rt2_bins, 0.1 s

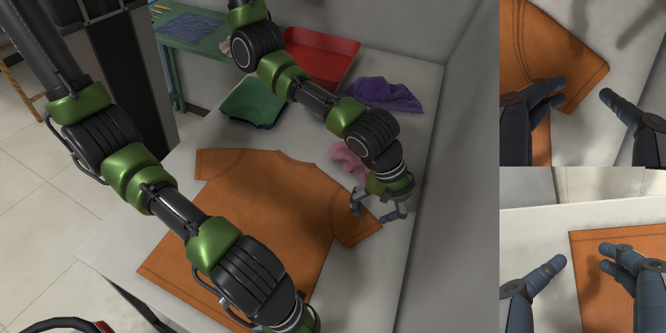R 653 -243 60, 0 0 -100, -98 -19 0, 38, tips 0 -28 146, 12 27 147, -12 27 147. L 670 103 61, 0 0 -100, 98 18 0, 39, tips 0 29 146, 12 -27 147, -12 -27 147. Base. Camera 675 -367 659, -41 51 -76, 78 62 0

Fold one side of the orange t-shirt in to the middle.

0 127 128 124 127 128 128 178 128 128 128 128 128 128 128 128 128 128 129 123 128 128 128 175 128 128 128 128 128 128 128 128 128 128 128 128
